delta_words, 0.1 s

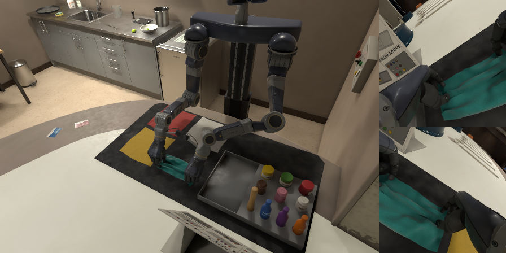R -187 974 794, 11 99 -5, -50 1 -87, 10, tips 15 29 125, 15 64 125, 6 44 75, -10 40 66, -22 40 59. L -37 974 697, -9 99 8, 53 -2 85, 10, tips 15 -28 124, 15 -63 125, 6 -43 74, -10 -40 66, -21 -39 60. Base. Camera 989, -3 67 74, 100 4 0

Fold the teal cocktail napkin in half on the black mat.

R down 1 open 3t500497499i500504500m500500500r499500500l500500500 L down 2 tipaway 0 open 5t500503500i499491500m500500500r500500500l500500500 B500500500
